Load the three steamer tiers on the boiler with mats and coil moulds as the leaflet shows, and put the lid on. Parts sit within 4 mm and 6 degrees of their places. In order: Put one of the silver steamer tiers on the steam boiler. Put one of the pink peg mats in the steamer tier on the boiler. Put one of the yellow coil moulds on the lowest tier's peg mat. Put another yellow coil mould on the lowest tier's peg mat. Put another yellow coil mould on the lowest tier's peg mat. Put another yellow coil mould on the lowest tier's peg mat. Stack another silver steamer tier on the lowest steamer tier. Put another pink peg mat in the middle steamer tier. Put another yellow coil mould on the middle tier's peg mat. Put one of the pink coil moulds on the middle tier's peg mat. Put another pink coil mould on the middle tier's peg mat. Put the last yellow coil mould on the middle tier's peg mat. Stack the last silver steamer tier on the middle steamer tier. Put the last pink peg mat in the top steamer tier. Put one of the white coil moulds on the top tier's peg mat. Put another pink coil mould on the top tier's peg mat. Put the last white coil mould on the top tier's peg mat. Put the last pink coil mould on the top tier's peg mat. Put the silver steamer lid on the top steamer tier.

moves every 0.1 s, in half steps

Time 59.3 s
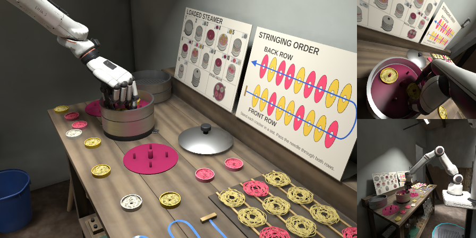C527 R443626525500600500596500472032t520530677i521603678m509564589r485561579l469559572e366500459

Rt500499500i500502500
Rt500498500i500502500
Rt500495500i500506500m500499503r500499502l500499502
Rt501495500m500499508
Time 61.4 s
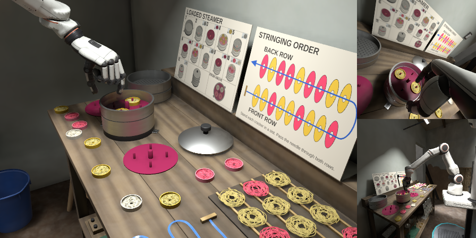C527 R429611536501600499599499488043t521522677i522611678m509562605r486557594l470555585e357495454

R415508566502474502500
R416514562502476500500
R416518562502476500500
R416522562502474502500
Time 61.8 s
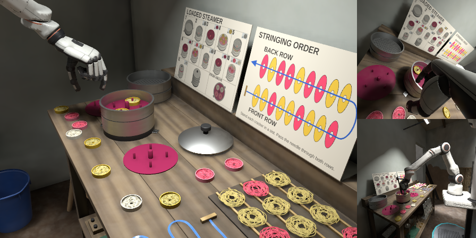C527 R410614550501600499600499507043t521522677i522611678m509562605r486557594l470555585e352496459

R418524563502474502500
R420530561502474502500
R418536561502474502500
R422540560502474502500
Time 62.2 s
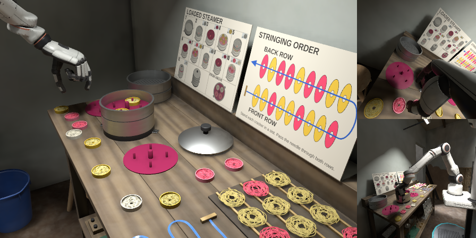C527 R392621564501600499597499526043t521522677i522611678m509562605r486557594l470555585e347500466

R425546556502476502500
R435556550504476503500
R444564542504476501500
R464558525504482501500
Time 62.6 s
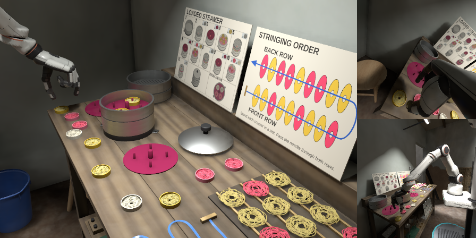C527 R377633576501600499590500543043t521522677i522611678m509562605r486557594l470555585e343506475

R481546512504488503500
R496524501502494502500
hold
R501498496
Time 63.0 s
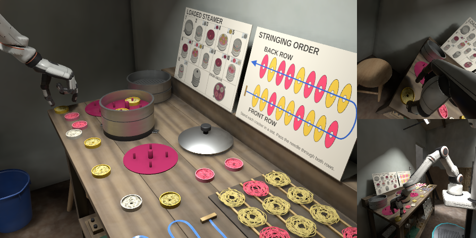C527 R374639578500600499588500548043t521522677i522611678m509562605r486557594l470555585e343509478

R500498498502500500500
hold
hold
R489506496
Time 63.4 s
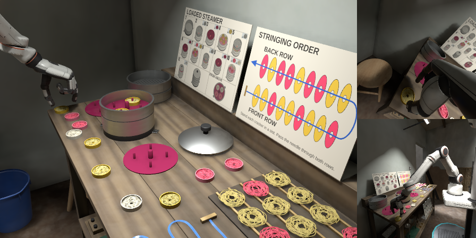C527 R375639578500600500587500548043t521522677i522611678m509562605r486557594l470555585e343509478

R481516494
R483526494
R493528496
R498524498
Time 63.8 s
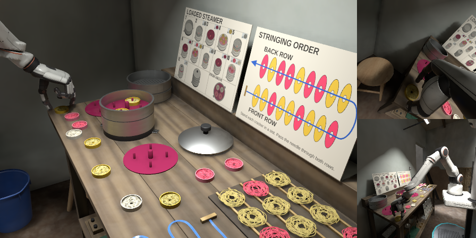C527 R371645577500600500587500548043t521522677i522611678m509562605r486557594l470555585e342511480

R500516498
hold
hold
R498500498
Rt500504500i500497500
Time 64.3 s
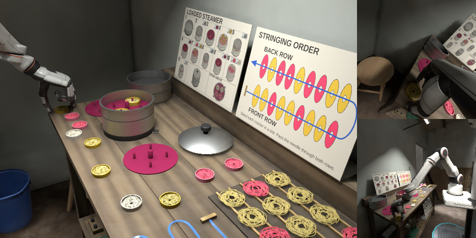C527 R371647577500600500588500548042t521522677i521611678m509562605r486557594l470555585e342512481

Rt500510500i500491500
Rt500513500i500488500
Rt500502500i500498500
Rt501505499i501494499m500500498r500501498l500500498
Rt500510498i501489498m500499495r500500496l501500496
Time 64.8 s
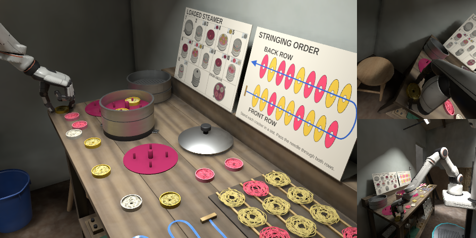C527 R371647577500600500588500548033t521529677i521605678m509562605r486557593l470555584e342512481

Rt500512498i501487498r500500496l501501496
Rt500512498i501486498m500500495r500500496l501501496
Rt501513498m500500495r500500496l501501496
Rr500501496
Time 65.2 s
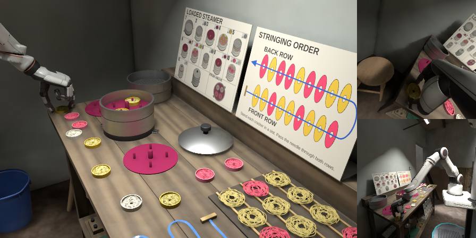C527 R371647577500600500588500548030t521531677i521603678m509561598r486557588l470557579e342512481

Rm500500496r500501496l500501497
R501498496m500500496r500501496l500501497
R501484496500496500500
R503464495500492500500m500501496r500501497l500501497
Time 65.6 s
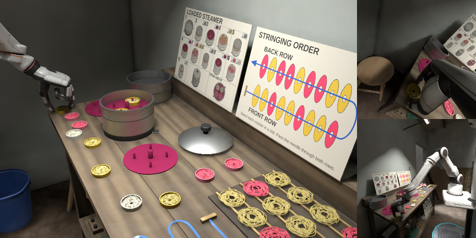C527 R371647577500600500587500549030t522531677i521603678m509561593r486558583l470558575e342511480

R517440487500486500500
R535430477500480500500m500502498r499502498l500501498
R556428465500474502500
R568434457500474502500
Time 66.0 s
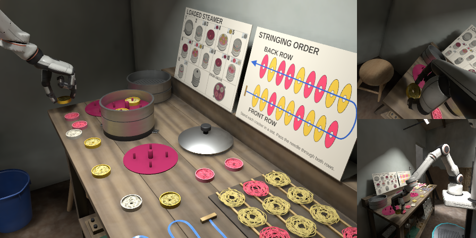C527 R379632573500600500579500562031t522531677i521603678m509563590r486560580l469559573e346502469

R577442453500474500500t500513498m500501499r500502499
R578452451500474500500
R571462453500478500500
R563468460500480502500
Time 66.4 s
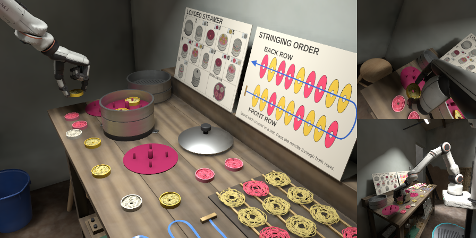C527 R393623564500600500567500574032t522531677i521603678m509564589r486561580l469559572e352495456

R556474465500482502500
R552478466500484500500
R543482468500486500500
R541484472500488500500
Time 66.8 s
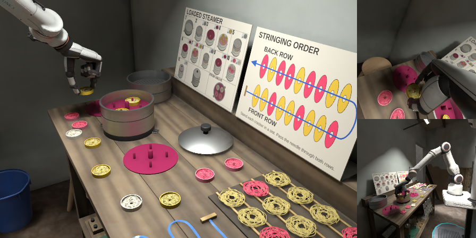C527 R406617557500600500555500583032t522531677i521603678m509564589r486561580l469559572e356493450

R540486474500488500500
R543486472500486500500
R543486472500486500500
R543486472500486500500
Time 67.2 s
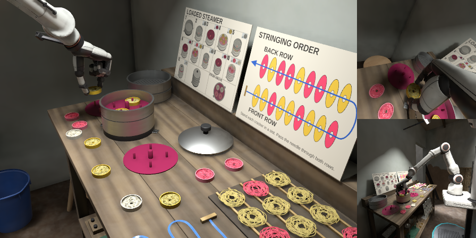C527 R416615551500600500547500588032t522531677i521603678m509564589r486561580l469559572e359492447

R545488470500486500500
R554492466500484500500
R559494463500482500500
R557500463500482500500
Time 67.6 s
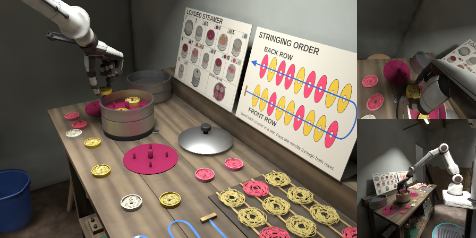C527 R427613544500600500536500593032t522531677i521603678m509564589r486561580l469559572e364493445

R547512469500484500500
R531524480500490500500
R512530490500494500500
R503526495
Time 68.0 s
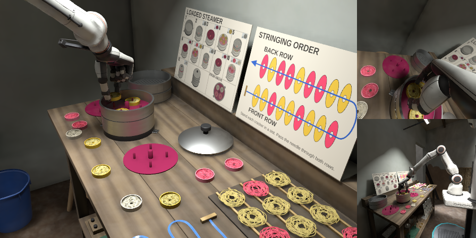C527 R434618540499600500528501596032t522531677i521603678m509564589r486561580l469559572e370495447

R498512498
hold
hold
hold
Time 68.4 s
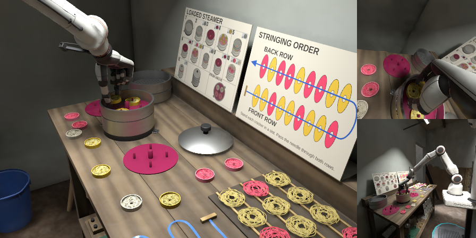C527 R434620540500600500528501596032t522531677i521603678m509564589r486561580l469559572e370496447

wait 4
R498500500
R498502500
R500506498
R500508498
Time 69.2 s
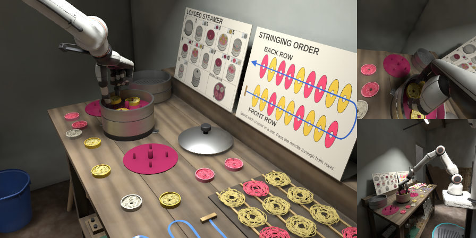C527 R434621540500600499528501596032t522531677i521603678m509564589r486561580l469559572e371496448

R500508498
R498506498
R498508498
R498508498
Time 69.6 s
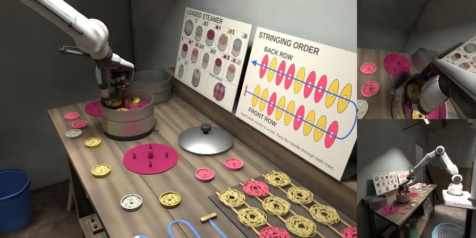C527 R434623540500600499528501596032t522531677i521603678m509564589r486561580l469559572e371497448

R498508498
R500508498
R500508498t499513498
R500508498
